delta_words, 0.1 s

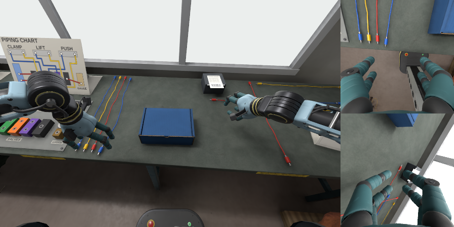R 260 430 391, -18 72 67, -43 -67 60, 23, tips 19 -20 131, 19 19 131, -19 19 131, -19 -19 131. L -258 417 221, 0 100 0, 100 0 0, 93, tips 19 54 131, 19 -55 131, -19 -55 131, -19 55 131. Base. Head 0 51. Camera 577, 0 77 63, 100 0 0

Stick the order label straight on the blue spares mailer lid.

R left 1 down 5 away 26 tipaway 5 cw 9 tipleft 5 open 1t500500500i500500500m500500500r500500500 L right 0t500500500i500500500r500500500 B500500500
